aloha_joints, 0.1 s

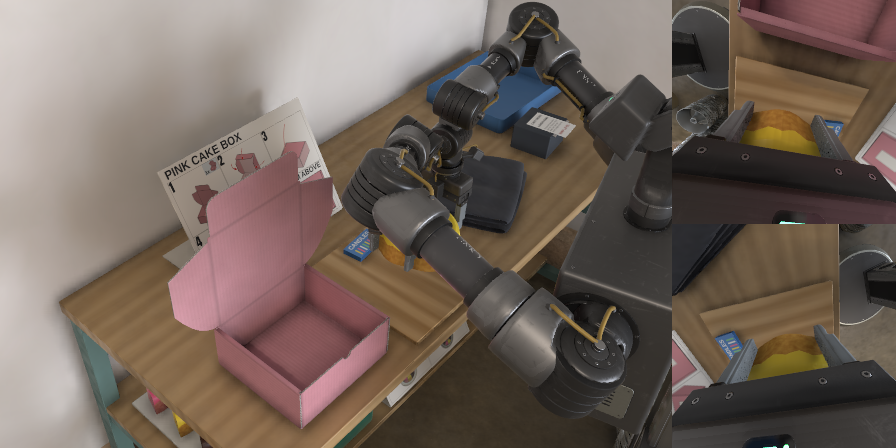R joints 112 35 -114 123 -71 9 99, 450 -242 156, 0 -1 -100, -97 23 0, 80. L joints 107 -13 -108 79 -72 20 80, 489 -76 156, 0 1 -100, 97 -23 0, 80. Torso joints 714. Base. Camera 46 980 1188, 37 -67 -64, -88 -48 1
[1.867, -0.228, -1.884, 1.386, -1.258, 0.352, 1.390, 0.73, 1.958, 0.607, -1.997, 2.138, -1.248, 0.165, 1.724, 0.73, 0.714, 0.000, 0.000, 0.000]

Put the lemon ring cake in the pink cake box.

[1.868, -0.226, -1.876, 1.391, -1.252, 0.352, 1.394, 0.73, 1.961, 0.607, -1.990, 2.144, -1.242, 0.167, 1.731, 0.73, 0.714, 0.000, 0.000, 0.000]
